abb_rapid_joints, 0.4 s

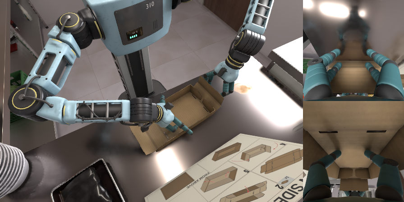R joints 77 53 -88 113 98 -56 -126, 429 -65 26, 2 56 -83, -100 1 -1, 52, tips 19 -36 131, 19 32 130, -19 92 115, -19 -92 115. L joints 107 56 -115 114 -73 59 51, 427 141 41, 0 -36 -93, 100 0 0, 59, tips 19 38 131, 19 -38 131, -19 -37 131, -19 38 131. Torso joints 591. Base. Camera 633 -245 617, -46 21 -86, 53 85 -7
T_ROB_R: MoveAbsJ [77.1,53.0,-88.1,112.7,98.3,-56.1,-126.1], vmax, fine, tool0;
T_ROB_R: g_MoveTo 51.7;
T_ROB_R: Set_thumb [18.8,-35.6,131.2];
T_ROB_R: Set_index [18.6,32.3,130.1];
T_ROB_R: Set_middle [-18.6,92.1,114.7];
T_ROB_R: Set_ring [-18.6,-92.4,114.8];
T_ROB_L: MoveAbsJ [106.6,55.6,-115.2,114.4,-72.5,59.1,51.1], vmax, fine, tool0;
T_ROB_L: g_MoveTo 59.1;
T_ROB_L: Set_thumb [18.8,37.5,131.3];
T_ROB_L: Set_index [18.6,-37.7,131.1];
T_ROB_L: Set_middle [-18.6,-37.3,130.9];
T_ROB_L: Set_ring [-18.6,37.9,131.5];
Set_torso [591.0];
Set_base [0.0,0.0,0.0];

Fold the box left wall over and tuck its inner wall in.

T_ROB_R: MoveAbsJ [75.7,52.4,-88.7,111.6,98.1,-54.9,-127.4], vmax, fine, tool0;
T_ROB_R: g_MoveTo 47.0;
T_ROB_R: Set_thumb [15.5,-27.0,130.5];
T_ROB_R: Set_index [18.6,35.1,130.7];
T_ROB_R: Set_middle [-18.6,87.0,119.5];
T_ROB_R: Set_ring [-18.6,-90.4,115.8];
T_ROB_L: MoveAbsJ [100.6,60.4,-109.5,114.0,-61.5,51.5,40.2], vmax, fine, tool0;
T_ROB_L: g_MoveTo 59.0;
T_ROB_L: Set_thumb [18.8,38.2,131.2];
T_ROB_L: Set_index [18.6,-38.4,130.9];
T_ROB_L: Set_middle [-18.6,-37.7,131.2];
T_ROB_L: Set_ring [-18.6,37.7,131.9];
Set_torso [589.9];
Set_base [0.1,-0.1,0.0];
